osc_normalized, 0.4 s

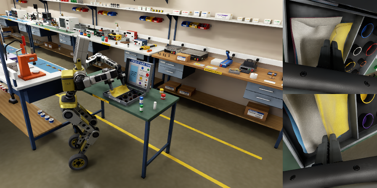R 366 -1 77, 24 -37 -90, 50 -75 44, 2. L 521 103 77, 24 -36 -90, 50 -75 43, 2. Base. Camera 6 -1975 1019, 30 85 -44, 95 -31 5

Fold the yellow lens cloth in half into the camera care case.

[-0.083, 0.124, -0.108, -0.067, -0.051, -0.002, 0.98, -0.086, 0.126, -0.107, -0.071, -0.042, -0.005, 1.00, 0.000, 0.000, 0.000]
